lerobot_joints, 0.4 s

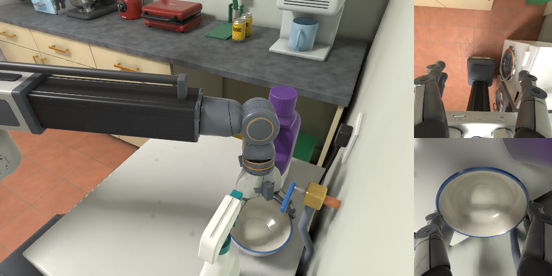R joints 66 86 258 -11 -81 -24, 299 -825 64, -13 -16 -98, 76 -65 0, 126, tips 0 -78 143, 12 77 145, -12 77 145. L joints -19 113 191 0 -113 109, 581 -16 343, 0 0 -100, 0 -100 0, 126, tips 0 75 145, 12 -74 147, -12 -74 147. Torso joints 687. Camera -17 -896 574, 64 40 -65, 50 -86 -3
{"right_j1.pos": 65.5, "right_j2.pos": 86.4, "right_j3.pos": 257.6, "right_j4.pos": -10.7, "right_j5.pos": -81.4, "right_j6.pos": -24.2, "right_grip.pos": 100, "right_thumb_x.pos": 0.0, "right_thumb_y.pos": -78.5, "right_thumb_z.pos": 143.4, "right_index_x.pos": 11.5, "right_index_y.pos": 76.7, "right_index_z.pos": 144.6, "right_middle_x.pos": -11.5, "right_middle_y.pos": 77.0, "right_middle_z.pos": 144.8, "left_j1.pos": -19.1, "left_j2.pos": 113.3, "left_j3.pos": 190.6, "left_j4.pos": 0.0, "left_j5.pos": -113.3, "left_j6.pos": 109.1, "left_grip.pos": 100, "left_thumb_x.pos": 0.0, "left_thumb_y.pos": 75.2, "left_thumb_z.pos": 145.4, "left_index_x.pos": 11.5, "left_index_y.pos": -74.1, "left_index_z.pos": 146.5, "left_middle_x.pos": -11.5, "left_middle_y.pos": -74.1, "left_middle_z.pos": 146.5, "t1.pos": 687.3}

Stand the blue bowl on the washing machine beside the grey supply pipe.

{"right_j1.pos": 65.5, "right_j2.pos": 85.3, "right_j3.pos": 258.8, "right_j4.pos": -10.8, "right_j5.pos": -80.1, "right_j6.pos": -23.8, "right_grip.pos": 79, "right_thumb_x.pos": 0.0, "right_thumb_y.pos": -58.5, "right_thumb_z.pos": 150.4, "right_index_x.pos": 11.5, "right_index_y.pos": 59.7, "right_index_z.pos": 150.6, "right_middle_x.pos": -11.5, "right_middle_y.pos": 64.0, "right_middle_z.pos": 149.8, "left_j1.pos": -19.2, "left_j2.pos": 113.3, "left_j3.pos": 190.7, "left_j4.pos": 0.0, "left_j5.pos": -113.3, "left_j6.pos": 109.2, "left_grip.pos": 100, "left_thumb_x.pos": 0.0, "left_thumb_y.pos": 75.2, "left_thumb_z.pos": 145.4, "left_index_x.pos": 11.5, "left_index_y.pos": -74.1, "left_index_z.pos": 146.5, "left_middle_x.pos": -11.5, "left_middle_y.pos": -74.1, "left_middle_z.pos": 146.5, "t1.pos": 687.3}
